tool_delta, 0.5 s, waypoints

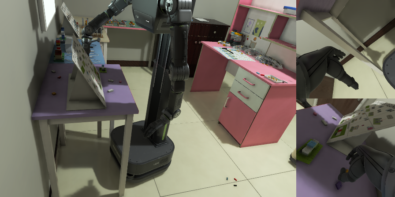R -349 543 1311, 1 100 -1, 6 -1 -100, 16, tips 14 19 91, 14 60 92, 5 37 62, -9 34 55, -18 33 50. L 130 821 941, -14 97 -19, 88 21 43, 81, tips 13 10 103, 18 -89 104, 3 -90 105, -11 -90 102, -24 -88 86. Base. Camera 1361, 7 51 86, 99 -13 0

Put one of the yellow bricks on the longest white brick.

R436514533500499515501t500500500i500500501m500500500r500501499l500500500 L500500500500500500500 B500500500
